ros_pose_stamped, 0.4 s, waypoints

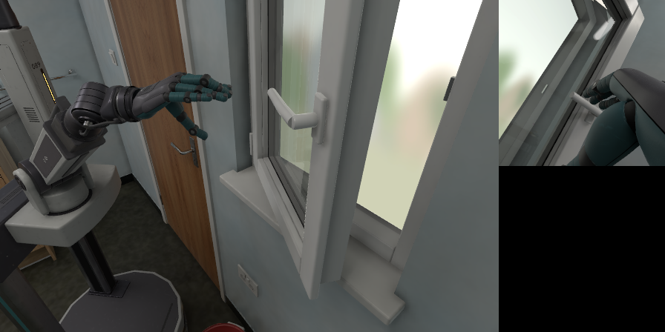R 655 -195 1473, 85 1 -53, 52 -13 84, 93, tips 15 -10 122, 21 103 119, 4 105 123, -13 105 119, -28 102 98. Camera 800 -694 1702, -13 82 -56, 99 14 -4
pose: {position: {x: 0.6549, y: -0.1955, z: 1.4726}, orientation: {x: 0.656, y: 0.578, z: 0.368, w: 0.317}}
gripper: {position: 0.0931}
thumb: {thumb_x: 0.0149, thumb_y: -0.0098, thumb_z: 0.1220}
index: {index_x: 0.0212, index_y: 0.1034, index_z: 0.1190}
middle: {middle_x: 0.0040, middle_y: 0.1051, middle_z: 0.1229}
ring: {ring_x: -0.0125, ring_y: 0.1054, ring_z: 0.1194}
little: {little_x: -0.0283, little_y: 0.1015, little_z: 0.0984}

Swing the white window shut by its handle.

pose: {position: {x: 0.6853, y: -0.2596, z: 1.4641}, orientation: {x: 0.591, y: 0.624, z: 0.350, w: 0.373}}
thumb: {thumb_x: 0.0148, thumb_y: -0.0097, thumb_z: 0.1220}
index: {index_x: 0.0213, index_y: 0.1034, index_z: 0.1191}
middle: {middle_x: 0.0039, middle_y: 0.1051, middle_z: 0.1229}
ring: {ring_x: -0.0126, ring_y: 0.1053, ring_z: 0.1195}
